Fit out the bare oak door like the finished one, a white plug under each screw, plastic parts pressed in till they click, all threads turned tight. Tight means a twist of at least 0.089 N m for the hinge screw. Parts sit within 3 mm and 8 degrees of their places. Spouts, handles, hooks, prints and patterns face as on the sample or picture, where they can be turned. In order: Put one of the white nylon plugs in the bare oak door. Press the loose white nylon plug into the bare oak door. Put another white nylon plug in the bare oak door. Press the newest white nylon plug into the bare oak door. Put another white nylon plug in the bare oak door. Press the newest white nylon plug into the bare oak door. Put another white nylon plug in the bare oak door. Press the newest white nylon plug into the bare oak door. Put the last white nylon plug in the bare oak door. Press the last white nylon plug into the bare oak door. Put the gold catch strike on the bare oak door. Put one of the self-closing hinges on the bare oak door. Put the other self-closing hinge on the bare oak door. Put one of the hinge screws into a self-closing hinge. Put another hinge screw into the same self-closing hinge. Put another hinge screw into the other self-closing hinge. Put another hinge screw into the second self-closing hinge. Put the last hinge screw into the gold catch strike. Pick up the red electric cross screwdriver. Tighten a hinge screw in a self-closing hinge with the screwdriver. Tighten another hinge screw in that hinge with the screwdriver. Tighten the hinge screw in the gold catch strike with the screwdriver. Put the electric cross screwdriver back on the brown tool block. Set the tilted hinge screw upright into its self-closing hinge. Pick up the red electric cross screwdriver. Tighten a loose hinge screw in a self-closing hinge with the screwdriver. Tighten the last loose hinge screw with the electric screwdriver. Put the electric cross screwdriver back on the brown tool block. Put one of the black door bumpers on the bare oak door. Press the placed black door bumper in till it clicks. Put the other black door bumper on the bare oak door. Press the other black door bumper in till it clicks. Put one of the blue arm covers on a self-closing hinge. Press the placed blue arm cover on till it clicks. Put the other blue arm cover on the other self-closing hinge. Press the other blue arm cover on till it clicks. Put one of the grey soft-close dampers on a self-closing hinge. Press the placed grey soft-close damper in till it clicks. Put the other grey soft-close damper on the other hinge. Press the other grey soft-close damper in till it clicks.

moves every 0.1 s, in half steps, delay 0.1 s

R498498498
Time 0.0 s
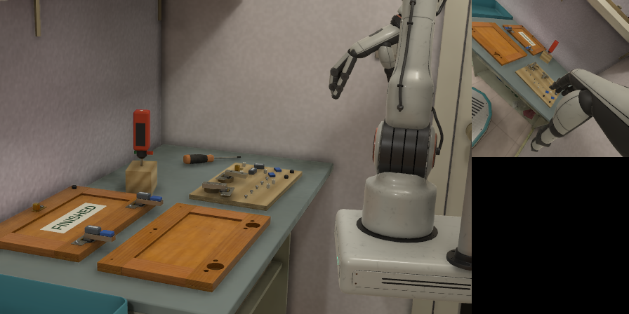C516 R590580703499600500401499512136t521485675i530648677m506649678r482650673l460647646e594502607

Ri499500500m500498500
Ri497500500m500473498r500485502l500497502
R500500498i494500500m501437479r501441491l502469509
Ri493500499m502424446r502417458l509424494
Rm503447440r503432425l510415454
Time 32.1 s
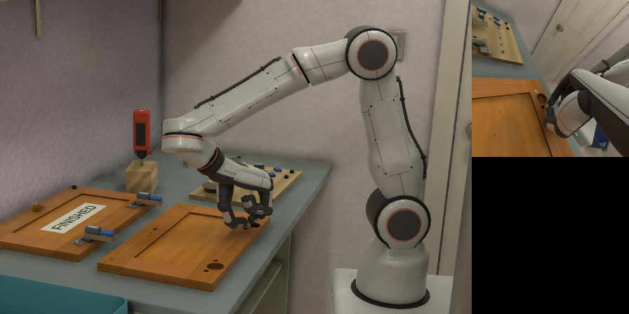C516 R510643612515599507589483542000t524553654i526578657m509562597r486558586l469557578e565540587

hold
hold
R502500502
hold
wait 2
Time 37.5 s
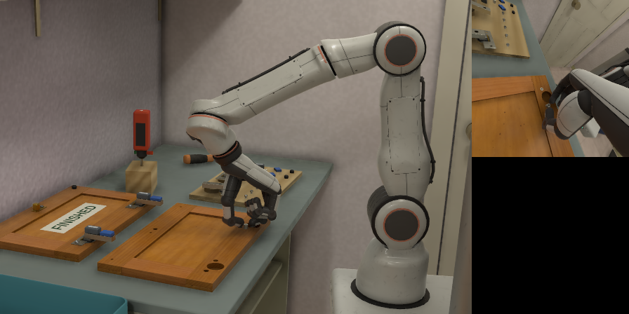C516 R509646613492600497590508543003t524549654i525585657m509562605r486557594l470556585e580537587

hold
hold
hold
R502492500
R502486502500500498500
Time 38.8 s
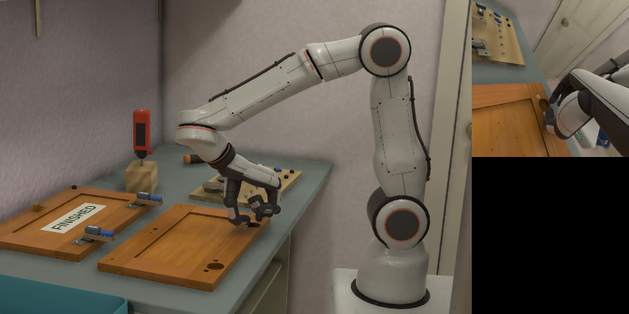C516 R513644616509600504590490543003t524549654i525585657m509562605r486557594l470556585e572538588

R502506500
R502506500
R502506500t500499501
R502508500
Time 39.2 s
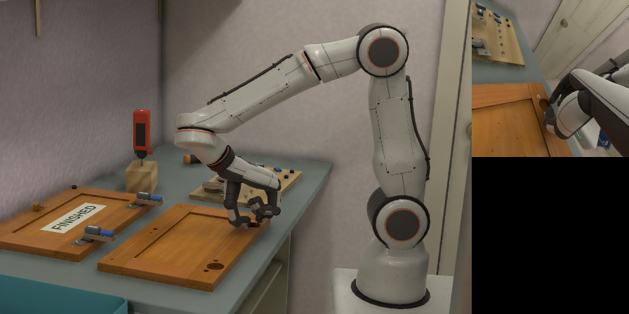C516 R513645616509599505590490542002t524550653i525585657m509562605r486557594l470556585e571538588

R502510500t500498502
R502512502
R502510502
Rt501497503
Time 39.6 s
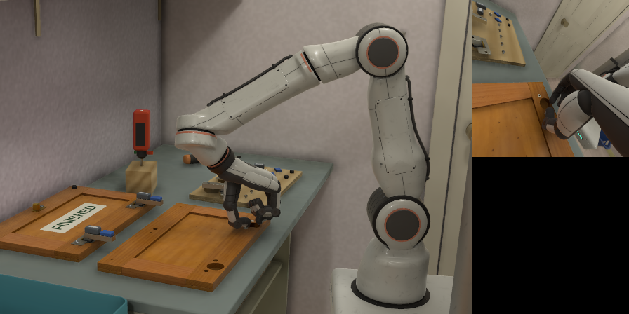C516 R513646617509599505590490543002t524550653i525585657m509562605r486557594l470556585e571538588

hold
hold
R502514502t501496503
R502520502
R502524500t501496504
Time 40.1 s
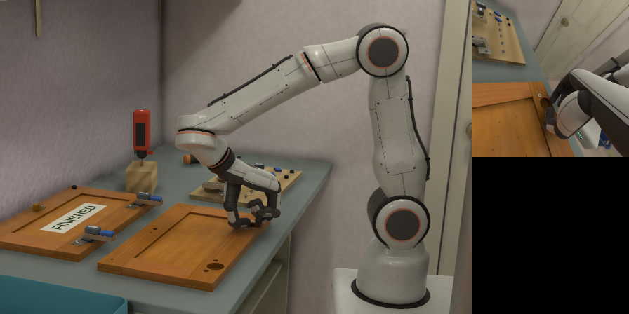C516 R513646616508600505590490543002t524550653i525585657m509562605r486557594l470556585e571538588

R504528502t501495505
R504526502
R506530501t500494505
R506530501t500497503i500498499m500500498r500500498l500500498
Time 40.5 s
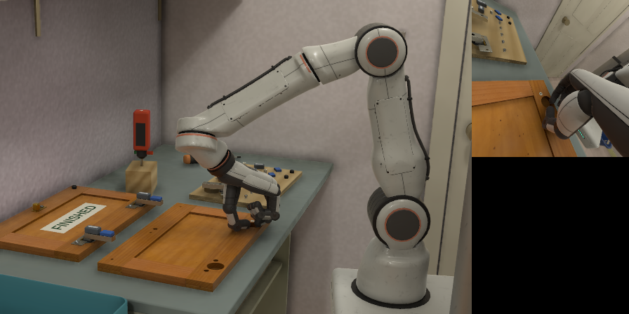C516 R513648616507600505590491543000t524552651i525585656m509562605r486557594l470556585e570538588

R506528501500500496500m500500496r500500496l500500496
R508528501t500497504m500500495r500500496
Rm500500496r500501496l501501496
R508522501m500500496r500501497
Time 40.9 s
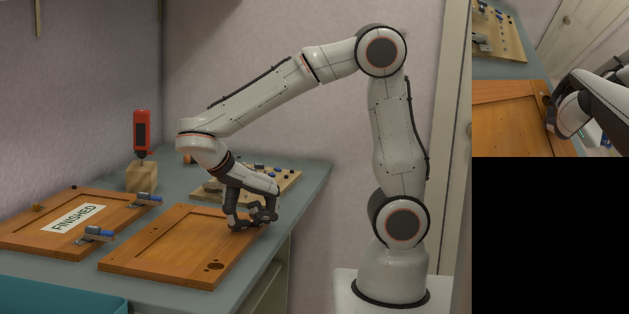C516 R512648617507600505590492543000t524553649i526582654m509562601r486557590l469556581e570538588

R506508499
R506492499r500501498l500500499
R504482500i500501501
R502474500t500496502i500503501m500500504r500500503l500499502
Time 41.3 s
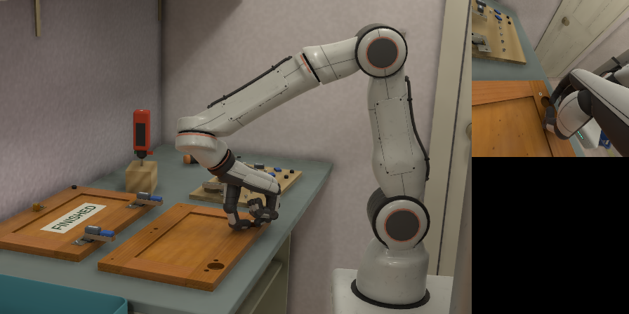C516 R513647616508600504590491543001t524550653i526583655m509562597r486558587l470557579e571538588

R502472500t500498501
R502482502l500500502
R500494502m500500503r500500503l500500502
Rm500500503r500500503l501500502
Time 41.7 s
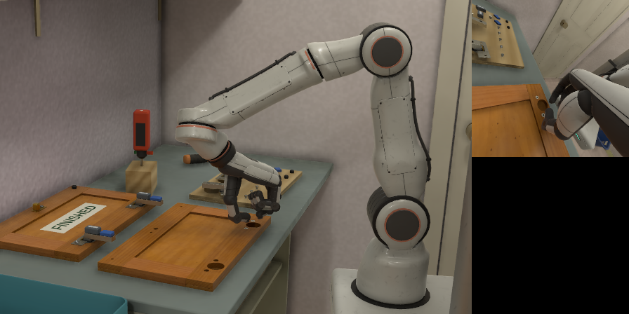C516 R513642617509600505590490543005t524548655i526586656m509562601r486558590l469556581e573538588

R500498500m500500503r500500503l501500502
R502490500m500500502l501500502
R502478502
R501470510500498500500
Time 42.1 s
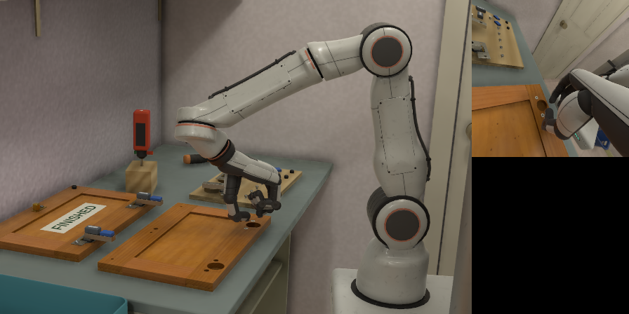C516 R513642616509599505590490543005t524548655i526586656m509561605r486558593l470556583e573538588

R500466524498496500500
R500476548496490502500
R502490574494486503500
R502500594494482503500
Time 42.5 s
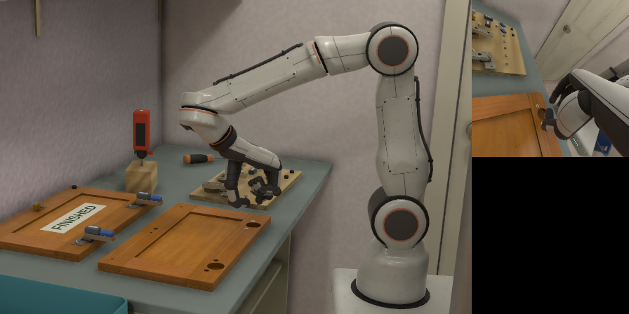C516 R513635624508600503588492548005t524548655i526586656m509561605r486558593l470556584e576537588

R501500606494478504500
R501498610495478506500
R501498610495478506500
R501500610495478506500
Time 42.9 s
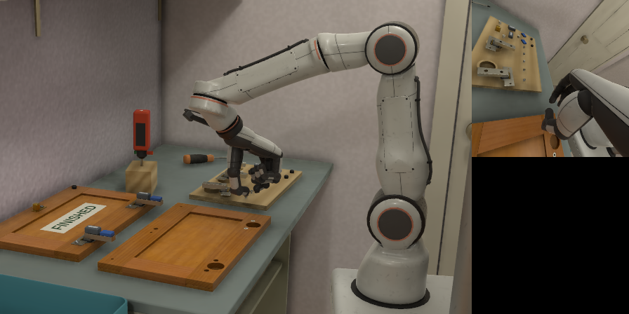C516 R513635646504600497580499561005t524548655i526586656m509561605r486558593l470556584e578537590

R502500612497478506500
R502500612497478506500
R501498610497478506500
R501498610497478508500
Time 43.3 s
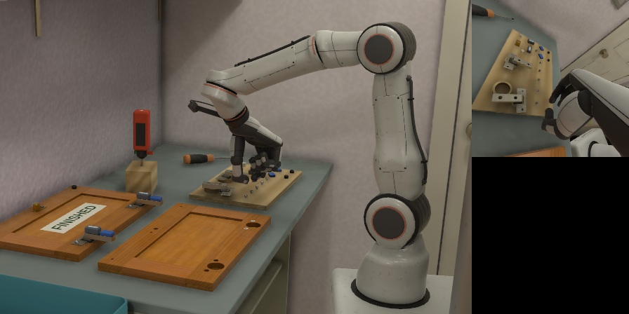C516 R513635666502600492570505571005t524548655i526586656m509561605r486558593l470556584e576538594

R501498610499478508500
R502500612499476508500
R499500608499478508500
R501500610497478510500
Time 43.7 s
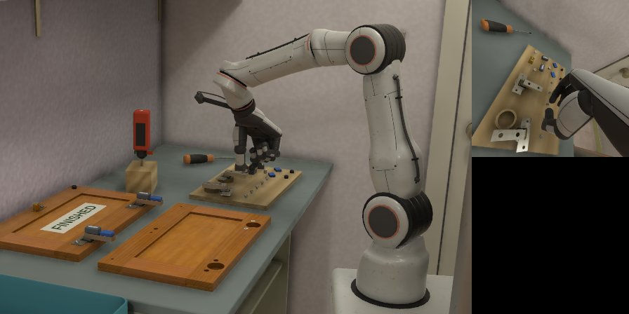C516 R513635693498599486555513583005t524548655i526586656m509561605r486558593l470556584e572539602

R501500610497478510500
R501498606499480510500
R500498596501482510500
R500510572501486508500
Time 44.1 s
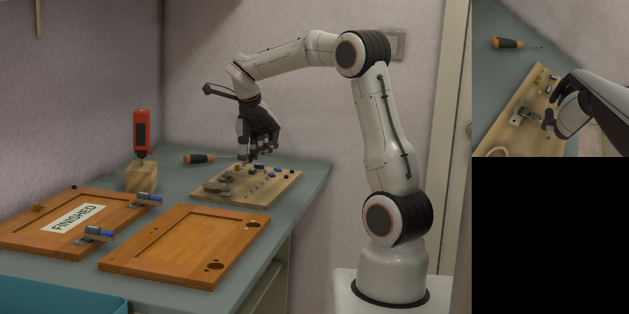C516 R512635716495598481540520590005t524548655i526586656m509561605r486558593l470556584e567543614

R500524546501492506500
R498530522502496504500
R499530508
R500522498
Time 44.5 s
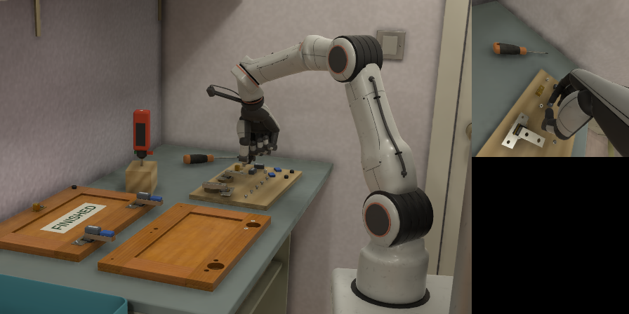C516 R512640725493598480534522592005t524548655i526586656m509561605r486558593l470556584e565547622

hold
hold
hold
hold
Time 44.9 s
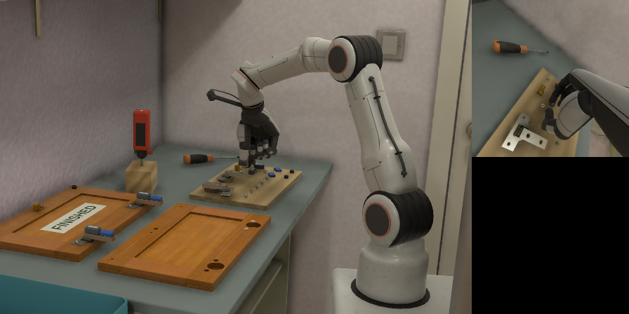C516 R512642725492598481534521592005t524548655i526586656m509561605r486558593l470556584e565547622

hold
hold
R500498496
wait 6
R498500500
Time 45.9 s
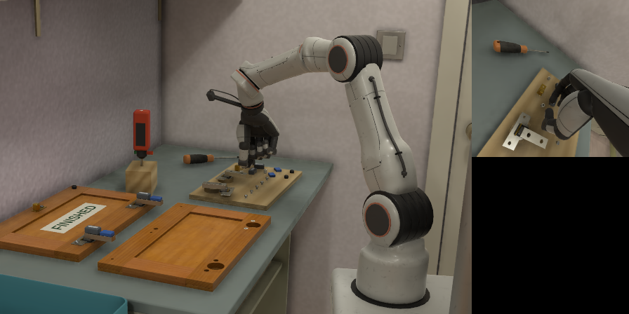C516 R512642725492598481534521592005t524548655i526586656m509561605r486558593l470556584e565547621

R494504503
R488510505
R486514505
R490514503
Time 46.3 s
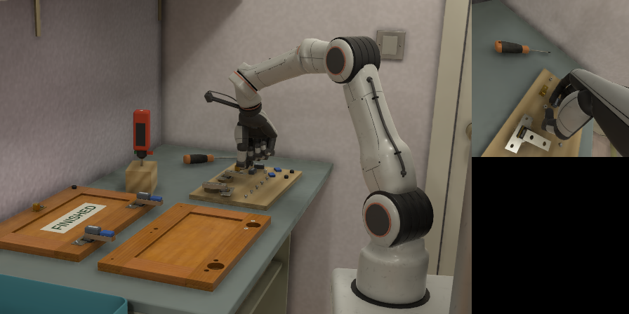C516 R510644726492598481534521592005t524548655i526586656m509561605r486558593l470556584e564548623

R496510500
hold
R500502498
hold
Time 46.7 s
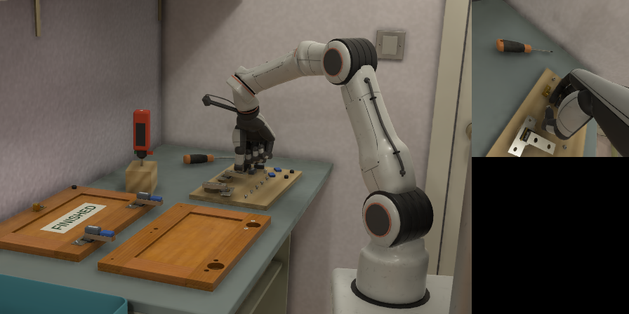C516 R509646726492598481534521592005t524548655i526586656m509561605r486558593l470556584e563549624

hold
Rt500503500i500498500
Rt500505500i500495500
hold
Rt500504500i500495500
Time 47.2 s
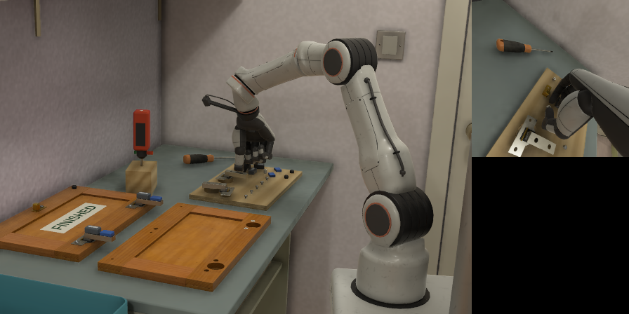C516 R509646726492598481534521592001t524550655i526584656m509561605r486558593l470556584e563549624

Rt500503500i501495500
Rt500503500i501495500
Rt500499499i500499499
Rt500501498i500499498m500500498r500500498l500500498
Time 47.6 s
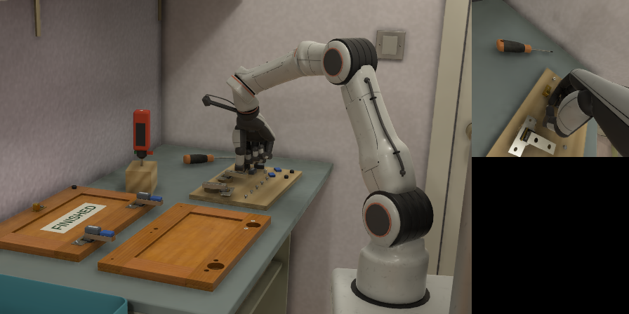C516 R509646726492598481534521592000t524554655i526579657m509561605r486558593l470556584e563549624

Rm500500496r500500496l500500496
Rt500502500i500498500m500500495r500500496
Rm500500496r500500496l500501497
Rm500500496r499501497
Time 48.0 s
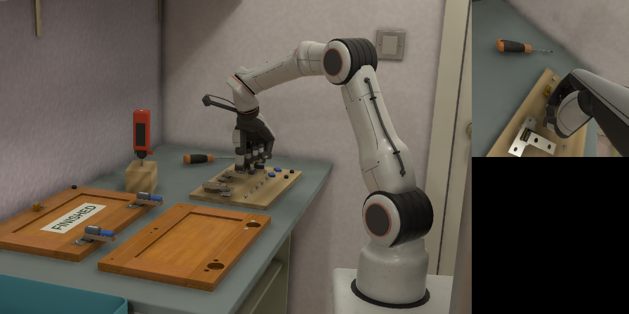C516 R509646726492598481534521592000t524554654i526578656m509562601r486558590l470556581e563549624

Rr499501497l501501498
hold
R500498498
R500496498
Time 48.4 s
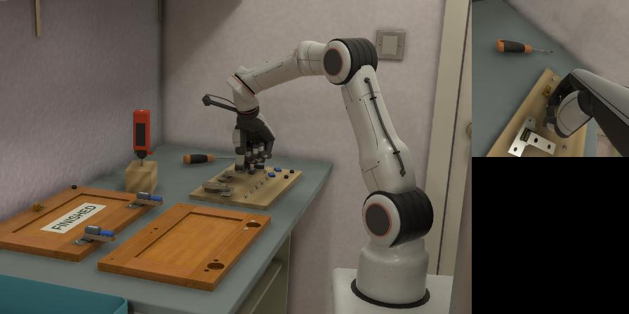C516 R509646726492598481534521592000t524554655i526578657m510562597r486558587l470557578e563549624

R500492498
R502488500
R502482500
R502478498
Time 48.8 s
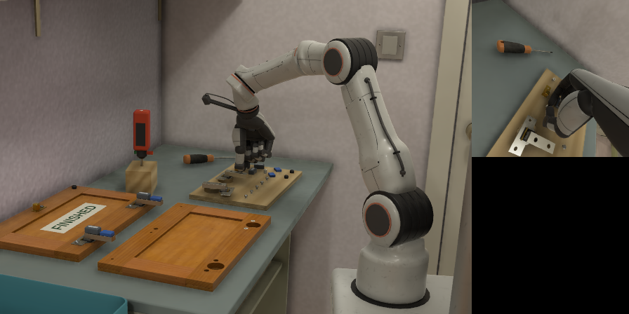C516 R509645726492598481534521592000t524554655i526578657m510562597r486558586l470557578e563549624

R500464496
R497454492500498500500
R492456481502496500500
R487472467504494500500
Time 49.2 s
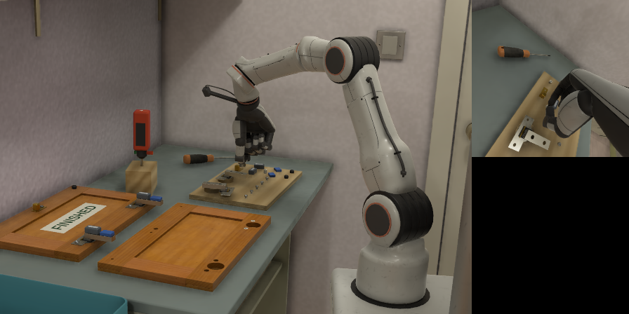C516 R509638726492598481534521592000t524554655i526578657m510562597r486558586l470557578e564548622

R479486448504490502500
R472494430506486501500
R462498413508484503500
R457498401508482503500
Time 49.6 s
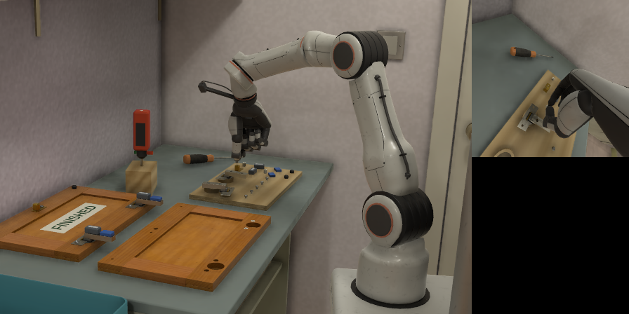C516 R504635715493598484527517595000t524554655i526578657m510562597r486558586l470557578e567543614

R457498395510480503500
R455498395510480503500
R455498393508480501500
R455498395506480501500
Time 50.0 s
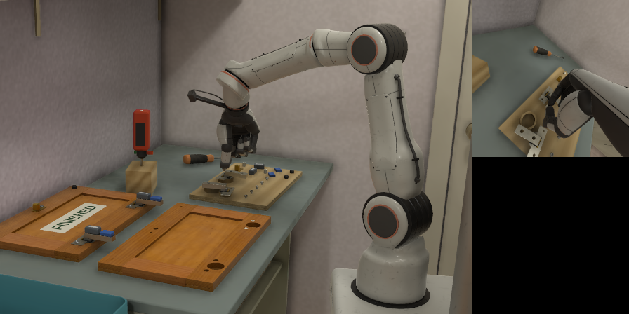C516 R495635694493599492513509599000t524554655i526578657m510562597r486558586l470557578e574539600

R455500395508480501500
R455500393508480501500
R455500395508480501500
R455500395506478501500
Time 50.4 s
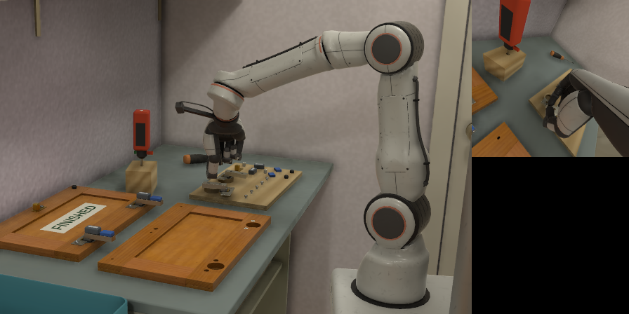C516 R487635675493600498500502600000t524554655i526578657m510562597r486558586l470557578e580537591

R457500395506478499500t500503499i500498499m499501499
R455500395508480499500
R453500396508480499500
R455500395506480499500
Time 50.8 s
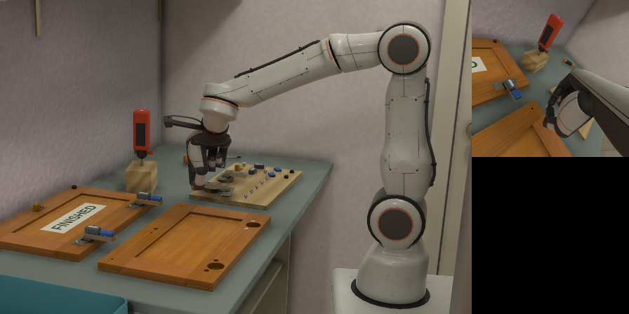C516 R476635650493600505483494598000t524554655i526578657m509562596r486558586l470557578e584537588

R455500395506478499500
R455500397508478499500
R460500409506482497500
R463500419504484498500
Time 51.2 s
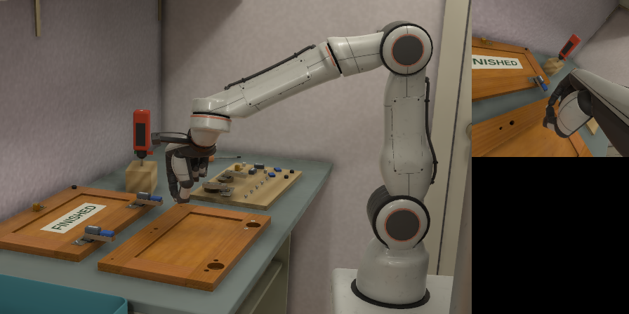C516 R467635628493599512468486594000t524554655i526578657m509563596r486558586l470557578e582537587

R473506440504488498500
R480514456502492500500
R488526475500494500500
R495536490
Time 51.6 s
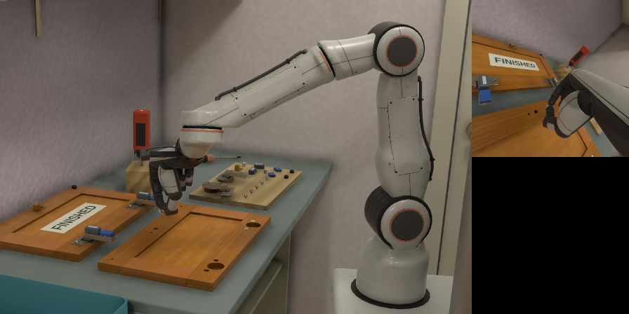C516 R460636614493599516459483590000t524554655i526578657m509563596r486558586l470557578e577537586

R500534498
R502524500
hold
hold
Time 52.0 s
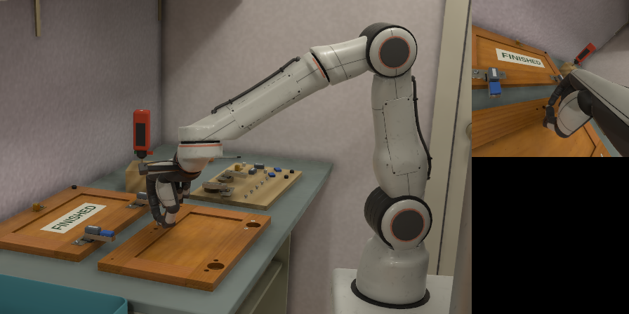C516 R460643612493599515458483589000t524554655i526578657m509563596r486558586l470557578e573538585

R500498502
hold
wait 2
R502498502
R502498504
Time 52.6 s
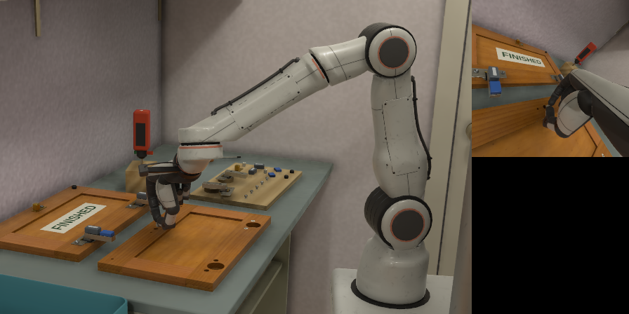C516 R459643612493599515458483589000t524554655i526578657m509563596r486558586l470557578e573538585

hold
hold
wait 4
R498502500
R494504501
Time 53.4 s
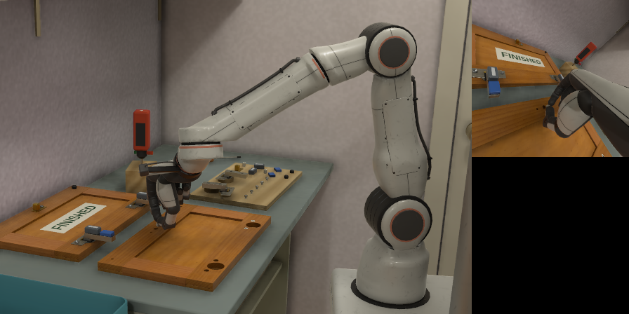C516 R460643612493599515458483589000t524554655i526578657m509563596r486558586l470557578e573538585

R494504501
R496504500
R498504500
hold
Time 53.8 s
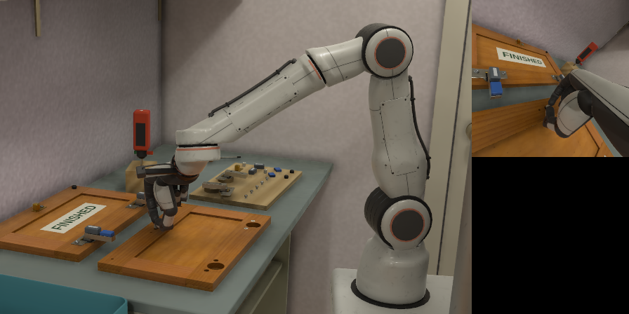C516 R458645612493599515458483589000t524554655i526578657m509563596r486558586l470557578e572538585

R500502500
R502504500
R502502500
Rt501503498
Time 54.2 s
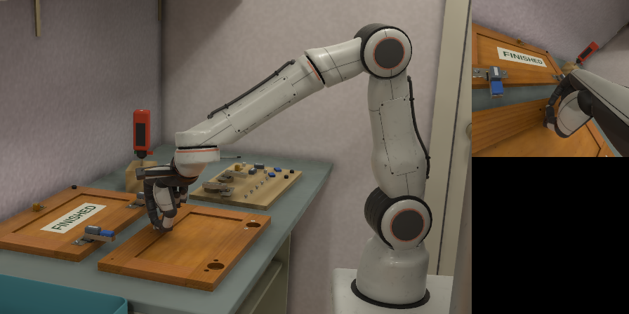C516 R458645612493599515458483589000t524554655i526578657m509563596r486558586l470557578e571538585

hold
hold
hold
hold
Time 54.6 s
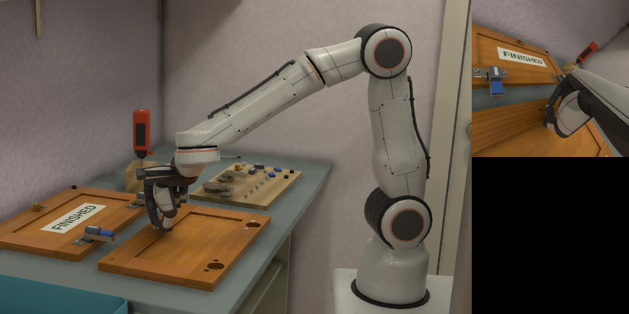C516 R458645612493599515458483589000t524554654i526578657m509563596r486558586l470557578e571538585

R502500500
R502500500496500498500
R500500500490500495500
R498500502483500493500
R500500504479500492500
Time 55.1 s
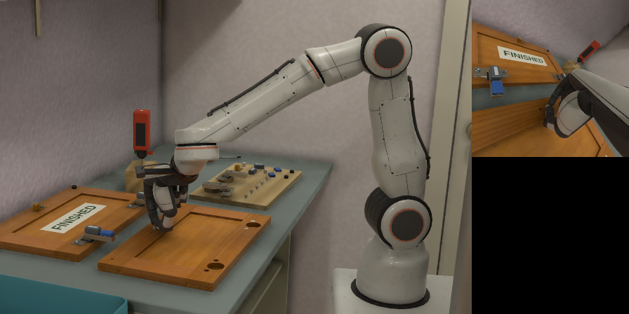C516 R458645612494599513458486590000t524554654i526578657m509563596r486558586l470557578e571538585

R499498506477500488500
R499498508475500488500
R499498508473500488500
R499500510473500488500
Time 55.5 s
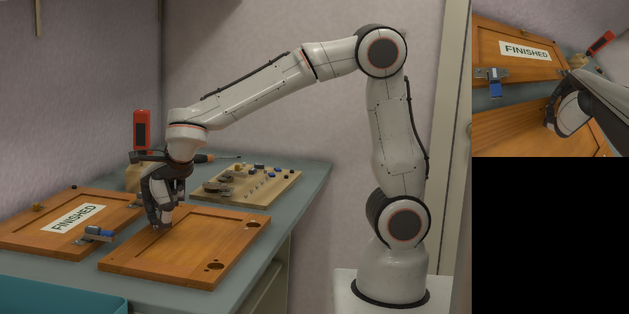C516 R458646612503600495458506590000t524554654i526578657m509563596r486558586l470557578e569539587

R499500508475500488500
R499498506483500493500
hold
hold
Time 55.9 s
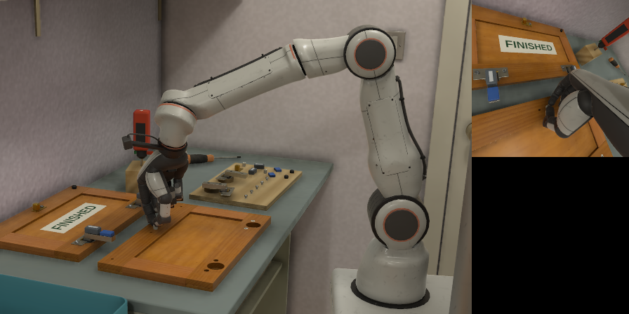C516 R458646612511597478459525588000t524554654i526578657m509563596r486558586l470557578e565540589

Rt501502499
Rt500501500i500499500
Rt500499500i500501500l500500501
Rt500498500i500502500l500500501
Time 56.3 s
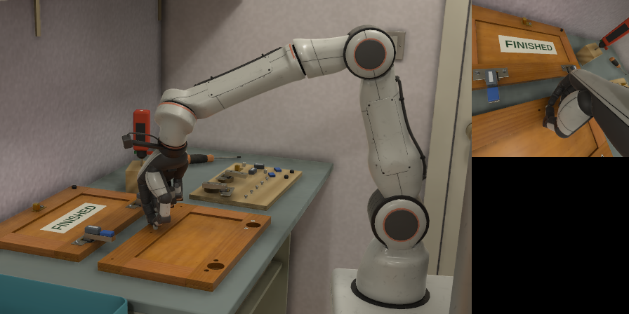C516 R458646612511597477459525588000t524554654i526578657m509562596r486558586l470557578e565539589

Rt500498500i500503500l501500500
Rt500495500i499506500m500500502r500500502l501499501
Rt500497500m500499505r500500503l500500502
Rt500498500m500498505r500498504l500500502
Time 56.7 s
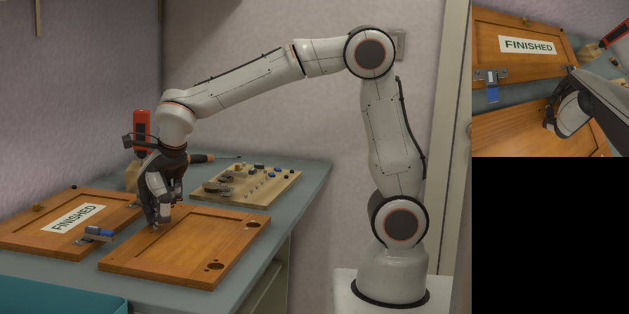C516 R458646612510597477459525588000t524551654i526582657m509562597r486558587l470557579e565539589

Rm500499505r500499504l500500502
R502498500r500500503l501500502
Rm500501502
R502498500504500502500r500500501l501499501
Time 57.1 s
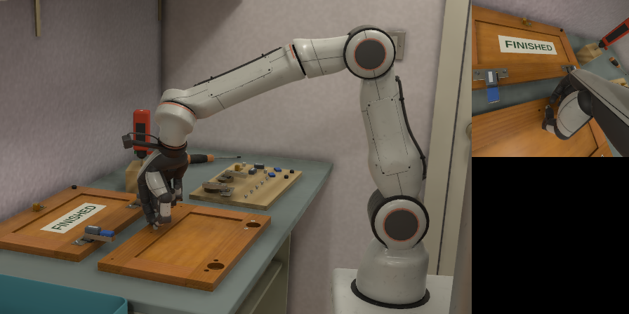C516 R458645612510597477459525588003t524549654i525585657m509561603r486557592l469557582e566539589

R504498498512500505500l500499501
R508498495521500508500m500501501r500500501l500499501
R509498493523500512500l501499502
R506496496517498509500m500500502r500500501
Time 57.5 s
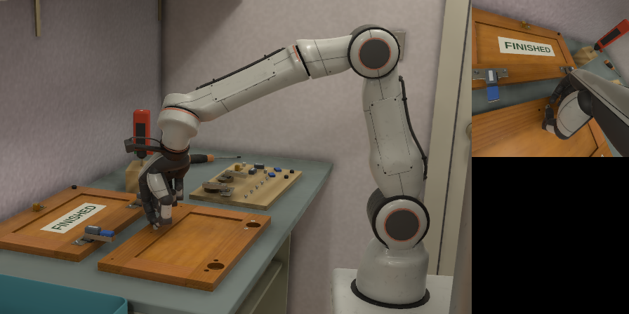C516 R458645612508598484458518589003t524549654i525585657m509561604r486557593l469556583e568539588

R504498498
R502500500500500500500m500500501
hold
hold
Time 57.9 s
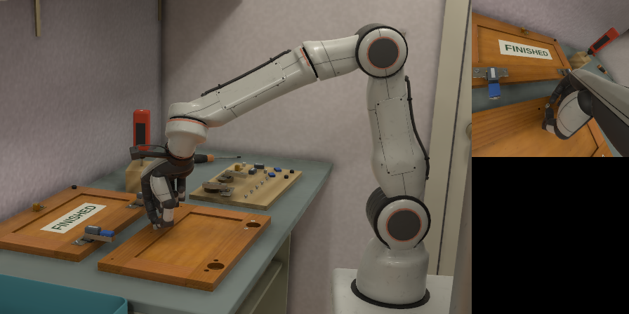C516 R459645612503600493457508590003t524549654i525585657m509561605r486557594l470555585e570538587

hold
R500492502
R500488502502500500500
R498490504506500503500
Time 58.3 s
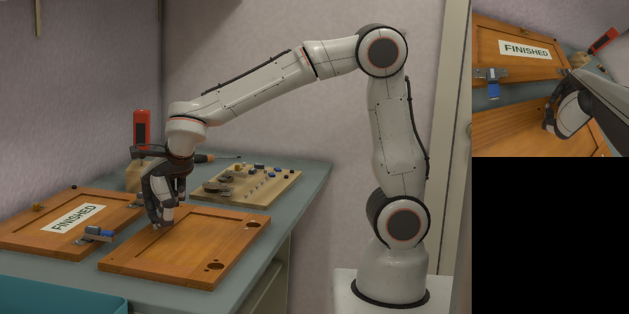C516 R459645612503600493457508590003t524549654i525585657m509561605r486557594l470555585e570538587

R495496506510500505500
R491498511517500507500
R489500513521500508500
R491500511517500509500
